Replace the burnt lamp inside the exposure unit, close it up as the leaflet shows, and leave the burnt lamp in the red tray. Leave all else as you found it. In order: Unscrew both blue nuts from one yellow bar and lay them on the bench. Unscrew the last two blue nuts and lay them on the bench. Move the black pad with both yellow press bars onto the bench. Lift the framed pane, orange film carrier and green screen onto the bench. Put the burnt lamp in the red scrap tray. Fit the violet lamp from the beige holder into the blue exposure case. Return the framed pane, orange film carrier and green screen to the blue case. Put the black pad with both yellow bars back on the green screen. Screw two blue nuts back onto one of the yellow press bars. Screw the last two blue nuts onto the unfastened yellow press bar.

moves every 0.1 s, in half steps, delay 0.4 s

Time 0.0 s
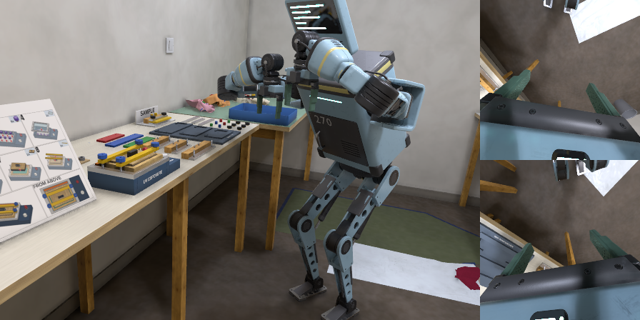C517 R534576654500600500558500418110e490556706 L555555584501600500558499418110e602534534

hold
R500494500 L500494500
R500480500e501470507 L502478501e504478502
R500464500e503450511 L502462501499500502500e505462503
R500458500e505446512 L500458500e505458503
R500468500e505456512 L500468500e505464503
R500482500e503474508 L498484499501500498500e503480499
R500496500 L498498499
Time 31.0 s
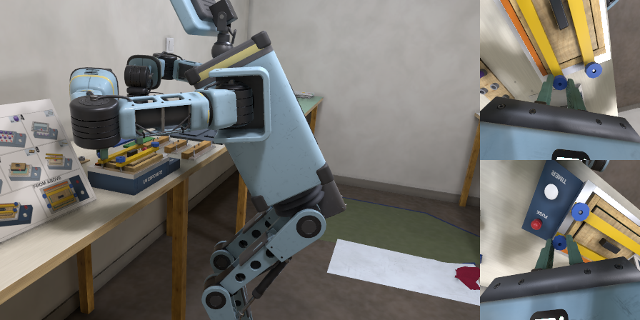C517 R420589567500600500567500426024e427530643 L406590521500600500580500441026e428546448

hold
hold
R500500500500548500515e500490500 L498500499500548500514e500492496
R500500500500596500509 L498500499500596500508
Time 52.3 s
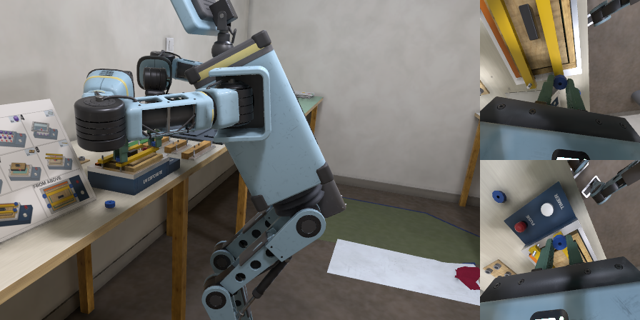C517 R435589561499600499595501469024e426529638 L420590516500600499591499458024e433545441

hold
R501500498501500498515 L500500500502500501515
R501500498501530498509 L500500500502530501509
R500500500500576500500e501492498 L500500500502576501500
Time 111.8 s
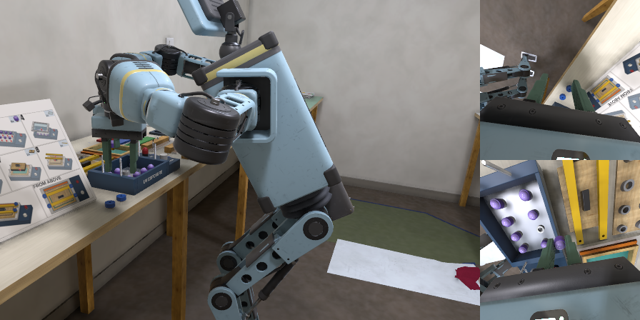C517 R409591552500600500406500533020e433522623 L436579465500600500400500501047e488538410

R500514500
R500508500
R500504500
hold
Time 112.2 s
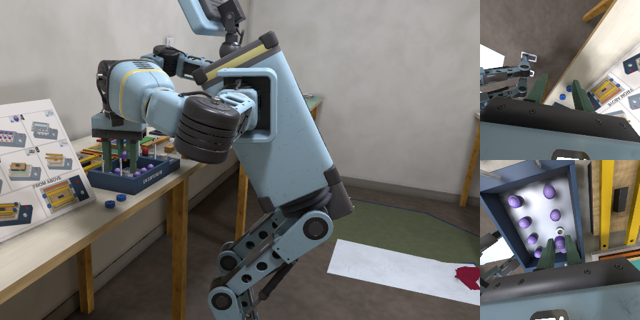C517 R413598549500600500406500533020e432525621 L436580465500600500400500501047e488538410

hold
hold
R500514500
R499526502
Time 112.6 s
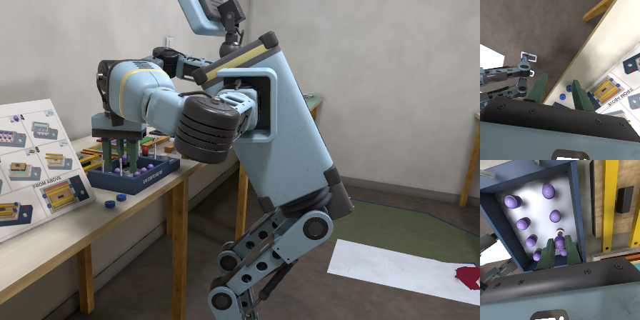C517 R413600549500600500405500533020e432526621 L436579465500600500400500501047e488538410

R499526502
R500516500
R500508500
hold
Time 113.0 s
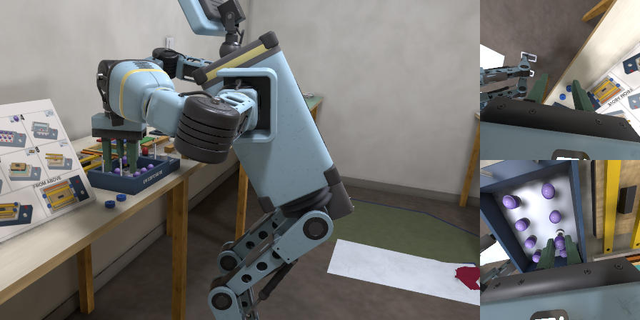C517 R413603549500600500405500533020e432527621 L436579464500600500400500501047e488538410

hold
hold
R500502500
R500506500
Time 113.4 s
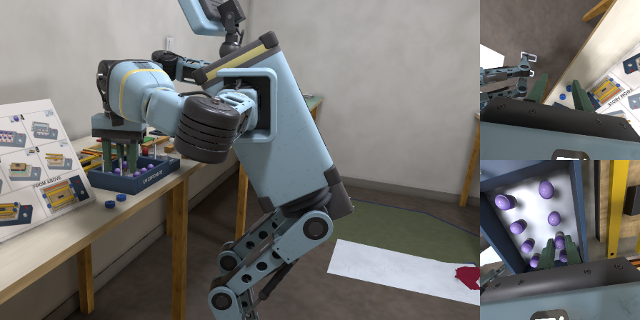C517 R413605549500600500405500533020e432529621 L436579465500600500400500501047e488538410

R500508500
R500508500
R500508500
R500508500
R500508500
R500510500
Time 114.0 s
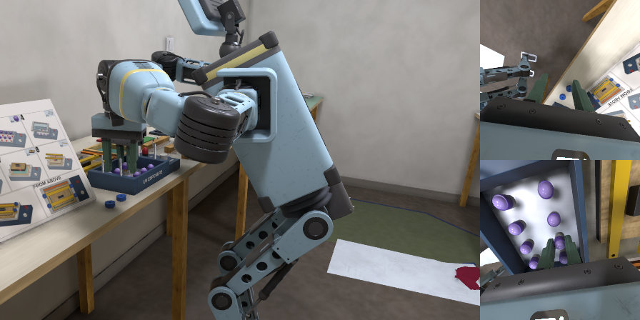C517 R413607549500600500405500533020e431530621 L436579465500600500400500501047e488538410

hold
hold
R498500499
R498498499
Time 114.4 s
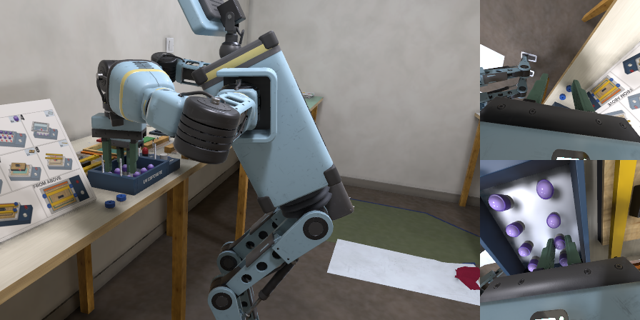C517 R413608549500600500406500533020e431531620 L436579465500600500400500501047e488538410

R500496500
hold
hold
hold
R500486500
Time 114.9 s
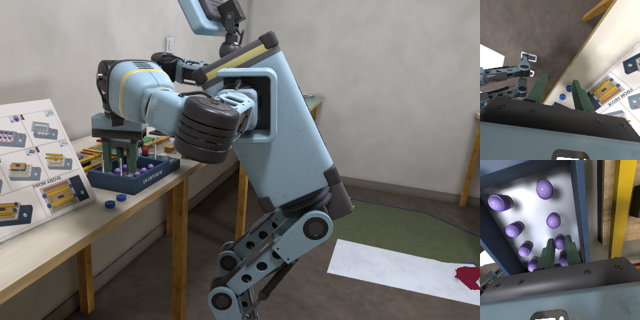C517 R413608549500600500405500533020e431530620 L436579465500600500400500501047e488538410

R500470500
R500462500
R501464498
R500472500
R500482500
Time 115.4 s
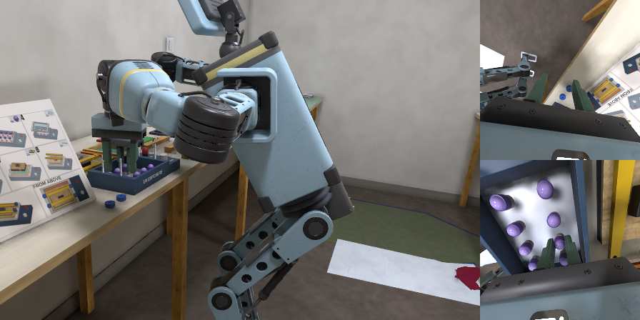C517 R413606549500600500406500533020e432529621 L436579465500600500400500501047e488538410

R500496500
R500508500
R500512500
R500508500
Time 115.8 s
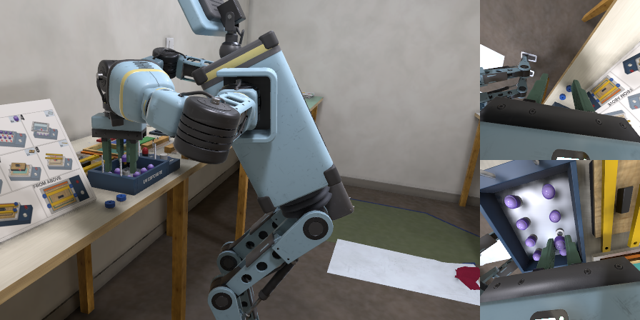C517 R413599549500600500405500533020e432525622 L436579464500600500400500501047e488538410

hold
hold
R500500500
hold
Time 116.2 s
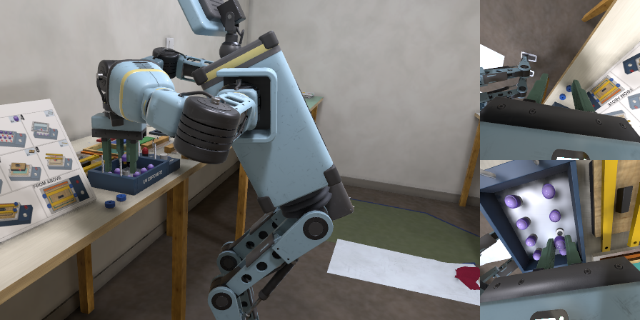C517 R413600549500600500405500533020e432526621 L436579465500600500400500501047e488538410

R500502500
R500512500
R500524500
R500524500
R500516500
hold
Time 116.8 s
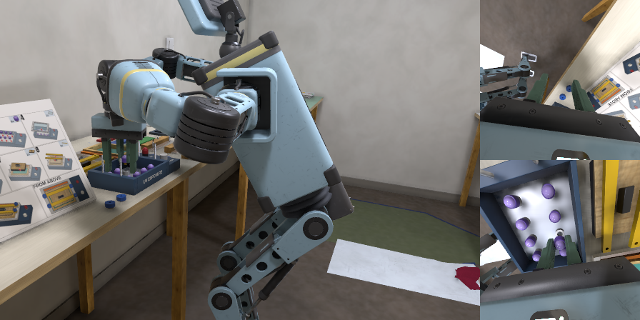C517 R413601549500600500405500533020e432527621 L436579465500600500400500501047e488538410

R500502500
hold
hold
hold
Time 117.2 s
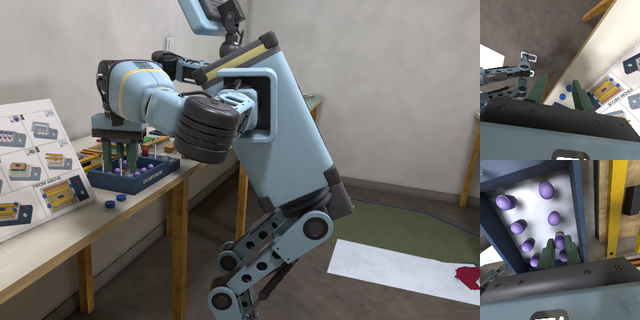C517 R413605549500600500406500533020e432529621 L436579465500600500400500501047e488538410

R500504500
R500506500
R500508500
R500508500
R500510500
R500510500
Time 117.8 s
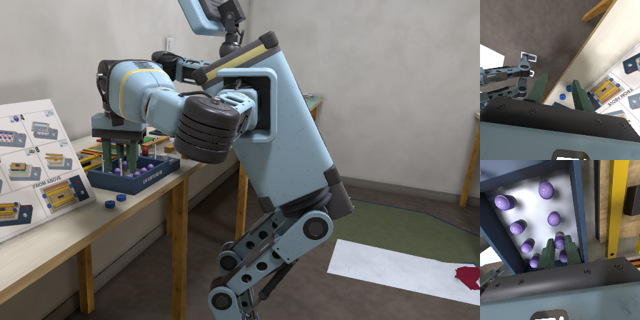C517 R413606549500600500405500533020e431530621 L436579465500600500400500501047e488538410

R500510500
R500508500
hold
hold
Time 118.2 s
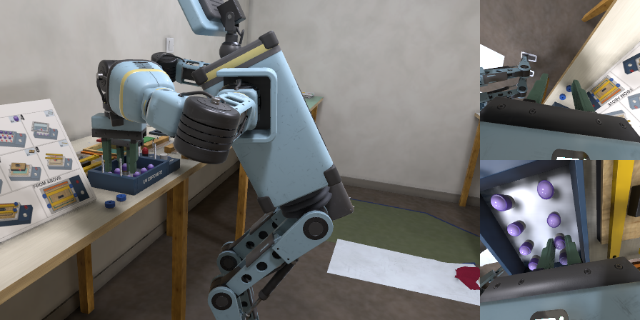C517 R413608549500600500406500533020e431531621 L436579465500600500400500501047e488538410

hold
R500500500
R500496500
hold
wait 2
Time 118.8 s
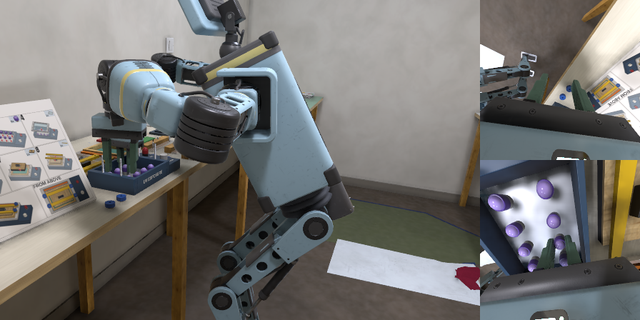C517 R413608549500600500405500533020e431531621 L436579465500600500400500501047e488538410

R500486500e502482496
R500470500e503476499
R501462498
R500462500
R500468500
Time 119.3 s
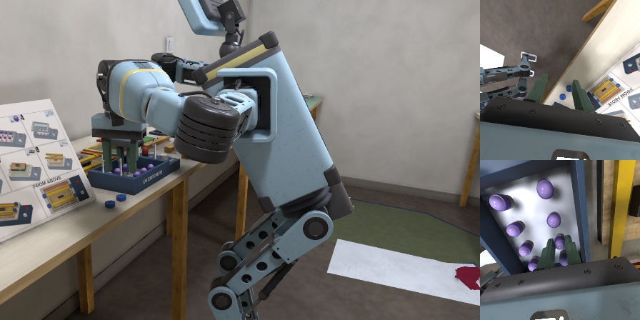C517 R413608549500600500406500533020e431529621 L436579465500600500400500501047e488538410

R500482500
R500496500
R499508502
R500510500
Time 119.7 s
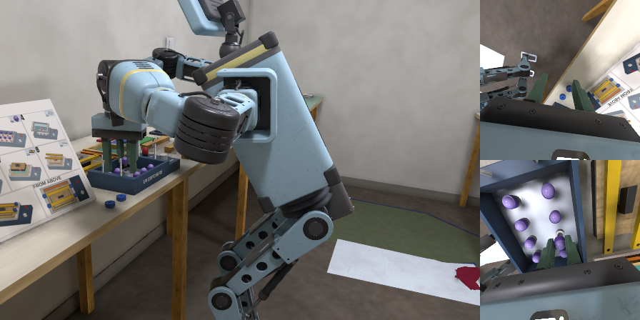C517 R413599549500600500405500533020e432525621 L436579465500600500400500501047e488538410

R498506499
R500504500
hold
hold
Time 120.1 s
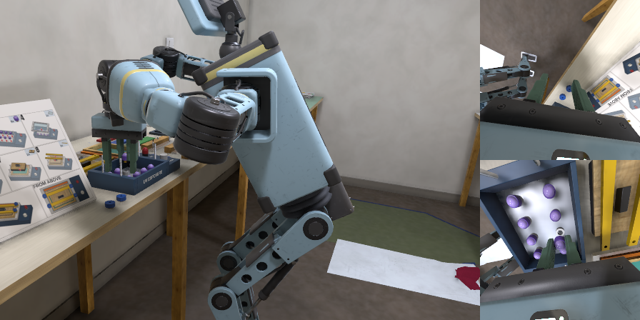C517 R413599549500600500405500533020e432525621 L436579465500600500400500501047e488538410

hold
R500514500
R500528500
R500526500
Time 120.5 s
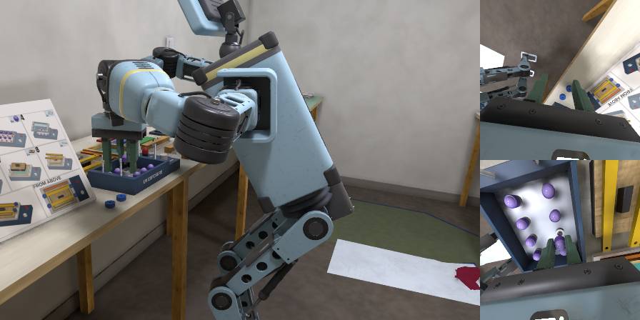C517 R413600549500600500405500533020e432526621 L436579465500600500400500501047e488538410

R498516499
R500508500
hold
hold
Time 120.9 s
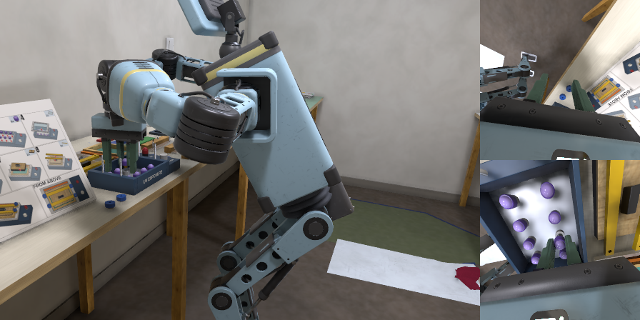C517 R413604549500600500406500533020e432528621 L436579465500600500400500501047e488538410

hold
R500502500
R500504500
R500506500
R500508500
R500508500
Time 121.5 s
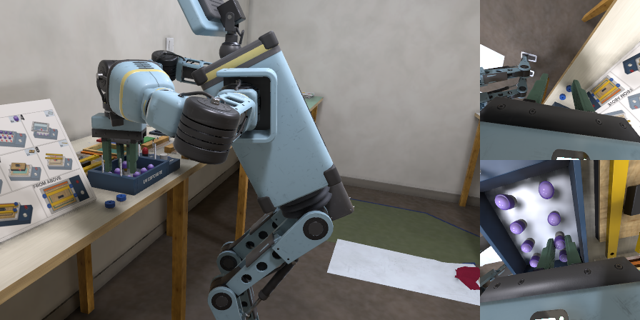C517 R413605549500600500405500533020e432529621 L436579465500600500400500501047e488538410

R500508500
R500510500
R500510500
R498508499
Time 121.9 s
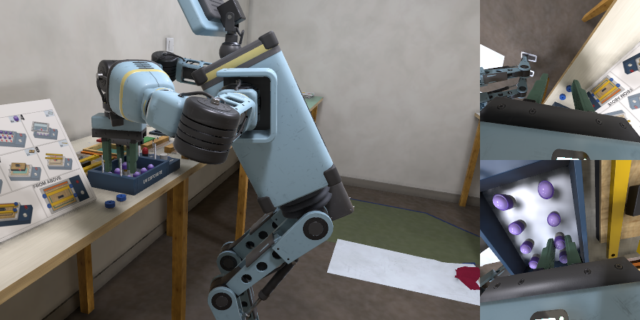C517 R413607549500600500405500533020e431530621 L436579465500600500400500501047e488538410

hold
hold
hold
R500500500
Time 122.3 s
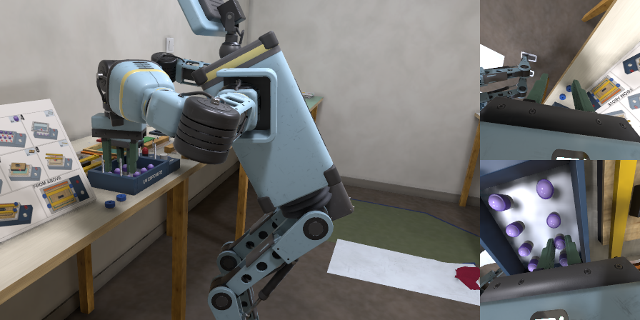C517 R413608549500600500405500533020e431531620 L436579465500600500400500501047e488538410

R500498500
R500496500
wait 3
R500486500
R500470500
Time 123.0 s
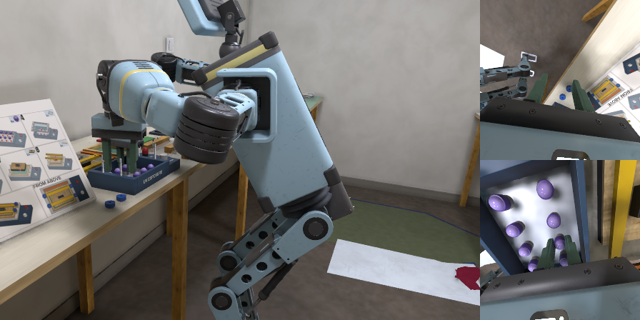C517 R413608549500600500405500533020e431530621 L436579464500600500400500501047e488538410

R500462500
R500464500
R500472500
R500482500
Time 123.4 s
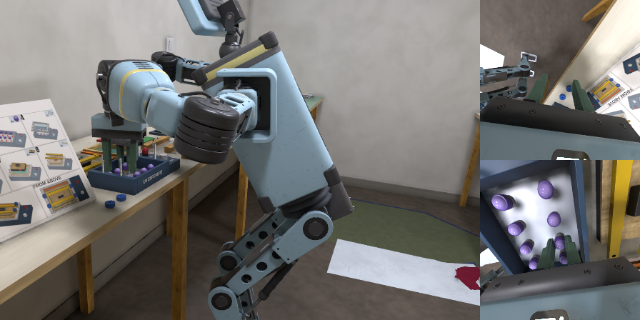C517 R413605549500600500406500533020e432529621 L436579465500600500400500501047e488538410

R500496500
R500508500
R500512500
R500508500
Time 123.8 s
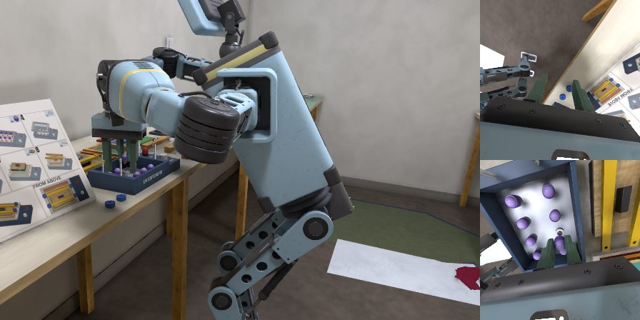C517 R413598549500600500405500533020e432525622 L436579465500600500400500501047e488538410

hold
hold
hold
R500514500
